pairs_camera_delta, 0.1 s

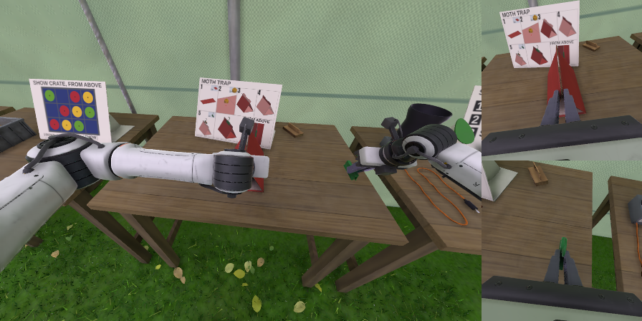R 414 34 591, 6 29 96, 99 7 -8, 10. L 12 0 517, 9 -6 99, 99 8 -9, 12. Base. Head 6 41. Camera 492, 0 -75 -66

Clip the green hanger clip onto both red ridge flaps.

R: position x=-39 y=-23 z=-9 rotation rx=-0.2 ry=+0.0 rz=+0.0 grip=-10 | L: position x=+0 y=+1 z=+1 rotation rx=-0.3 ry=+0.0 rz=+0.1 grip=-2 | base forward=+0 left=+0 turn_left=+0.0
